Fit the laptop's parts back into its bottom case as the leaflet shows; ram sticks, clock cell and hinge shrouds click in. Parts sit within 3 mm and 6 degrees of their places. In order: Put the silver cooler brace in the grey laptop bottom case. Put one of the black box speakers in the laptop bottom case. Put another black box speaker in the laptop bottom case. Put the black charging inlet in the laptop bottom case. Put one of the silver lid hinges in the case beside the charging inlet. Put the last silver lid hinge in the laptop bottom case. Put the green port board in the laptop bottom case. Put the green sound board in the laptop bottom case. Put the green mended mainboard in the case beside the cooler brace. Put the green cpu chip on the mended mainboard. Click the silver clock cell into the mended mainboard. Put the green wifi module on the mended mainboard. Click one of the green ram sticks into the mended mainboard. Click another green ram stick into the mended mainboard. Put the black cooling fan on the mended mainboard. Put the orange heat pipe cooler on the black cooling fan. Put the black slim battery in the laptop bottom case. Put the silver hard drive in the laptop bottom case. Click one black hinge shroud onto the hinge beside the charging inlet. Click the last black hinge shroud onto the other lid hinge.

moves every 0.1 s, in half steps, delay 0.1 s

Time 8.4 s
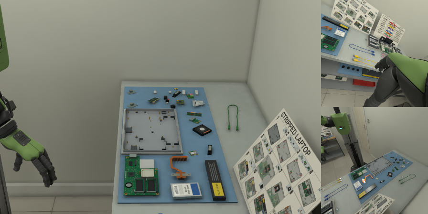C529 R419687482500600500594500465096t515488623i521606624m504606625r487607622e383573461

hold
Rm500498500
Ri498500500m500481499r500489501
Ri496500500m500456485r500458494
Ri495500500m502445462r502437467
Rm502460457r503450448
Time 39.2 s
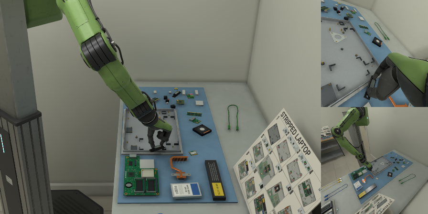C529 R506728583493600498582507557014t515527624i516568625m507545563r490543555e460619541

B479499555
B476499561
B473498567
R500498500 B471498574
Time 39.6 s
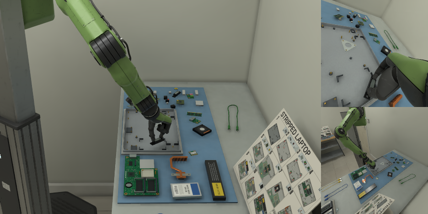C529 R506728596493600497572507569014t515527624i516568625m507545563r490543555e466619547

B470498577
B469498579
R500500502 B467497583
B466497585
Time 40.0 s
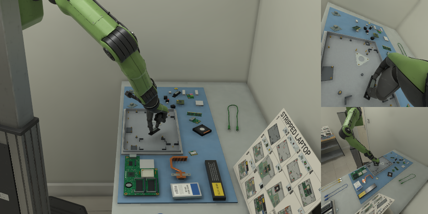C529 R501728617494600496553507585014t515527624i516568625m507545563r490543555e477619561

B467497583
B468497581
B468497580
B469497576
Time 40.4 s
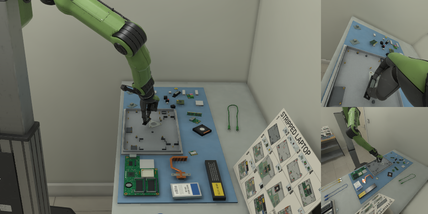C529 R492728635496600494530507595014t515527624i516568625m507545563r490543555e482619575

B471498571
B474498565
B476498560
R500502500 B479498554
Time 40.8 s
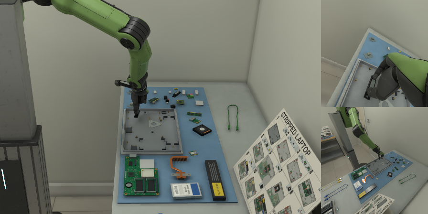C529 R482728647497600494512507599014t515527624i516568625m507545563r490543555e483619584

B482499545
B486499536
B489499528
R502500500 B492499519
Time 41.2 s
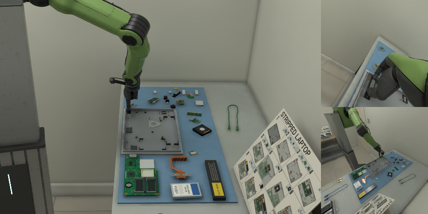C529 R472728655498600493497507600014t515527624i516568625m507545563r490543555e483619594

B496499510
hold
hold
R506506498502502504500 B500500500
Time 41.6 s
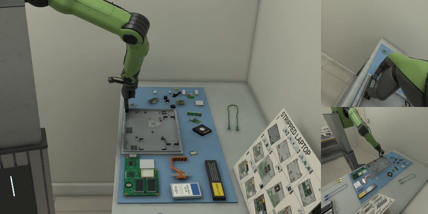C529 R471728656498600493495507600014t515527624i516568625m507545563r490543555e483619594

R510512494504504506500
R510520492506502504500
R504522494506502500500
R500522496506502496500
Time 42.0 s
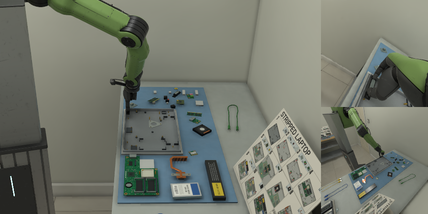C529 R473731655495600496496504600014t515527624i516568625m507545563r490543555e480623591

R496520500504500494500
R498516500
R498512500502500498500
hold
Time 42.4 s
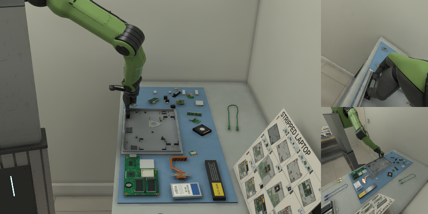C529 R473735655497600499497501600014t515528624i516568625m507545563r490543555e478628589

hold
hold
Rt501507498i501493498m500500501r500500501
Rt500503499i500496499m500499505r500498505
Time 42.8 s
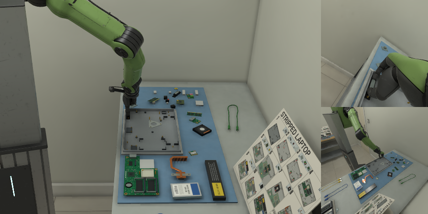C529 R473736655497600499497501600014t515527624i516568625m507545563r490543556e477629588

R500496500t500498500i499501500m500499509r500497507
R500490500498498502500t500497501i499502501m500501507r500499505
R502482500498498504500t500497501m500501504r500500506
R504476500496498506500m500500502r500500504
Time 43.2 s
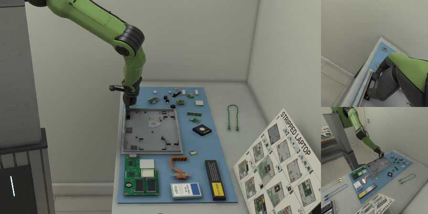C529 R473734655496600498496502600018t515525624i515570626m507545571r490541563e479626590

R504478500496498504500
Rm499500502
Rm499500502
R498500498500500500500
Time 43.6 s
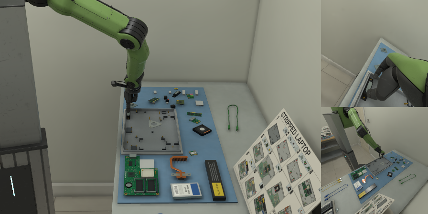C529 R473731655494600496495504600018t515524625i515570626m506544573r490540566e481622592

hold
R500500500
B500500499
B500500493
B500500480
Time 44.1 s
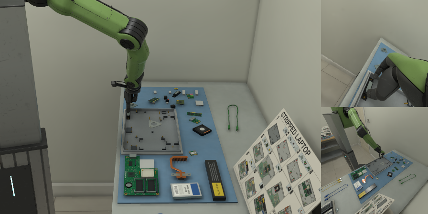C529 R473731655494600496495504600018t515524625i515570626m506544574r490540566e481622591

B500500465
B500500452
R502500496 B500500441
B500500432
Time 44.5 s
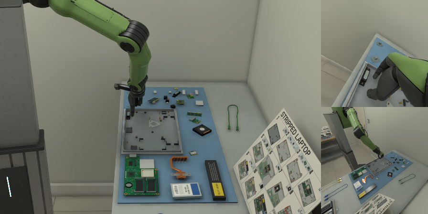C529 R480731645494600497504504600018t515524625i515570626m506544574r490540566e482622582

B500500427
B500500424
B500500425
B500500428
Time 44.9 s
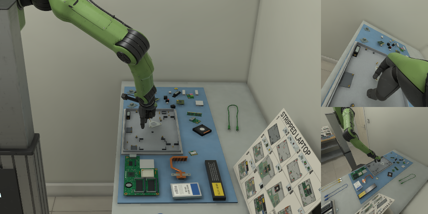C529 R495731616493600498527504596018t515524625i515570626m506544574r490540566e481622551

B500500434
B499500441
B499500452
B500500466
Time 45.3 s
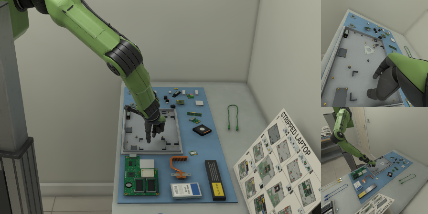C529 R501731592493600499545504589018t515524625i515570626m506544574r490540566e476622532

B500500480
R500498504 B501500494
R500498506 B507500504
B518500510
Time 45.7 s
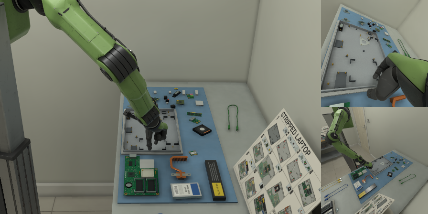C529 R502731586493600500549504587018t515524625i515570626m506544574r490540566e475622529

R500500504 B529500515
B539501521
B547501526
B555502528
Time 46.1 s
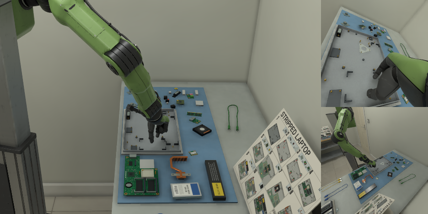C529 R504731605493600500545503589018t515524625i515570626m506544574r490540566e481622550

R498500502 B562502530
B566502531
B568502531
B570502533
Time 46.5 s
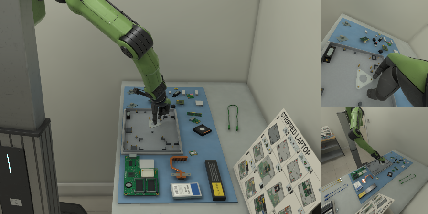C529 R506731642493600499537504593018t515524625i515570626m506544574r490540566e488622587

B570502533
B567502532
B562502530
B557502527
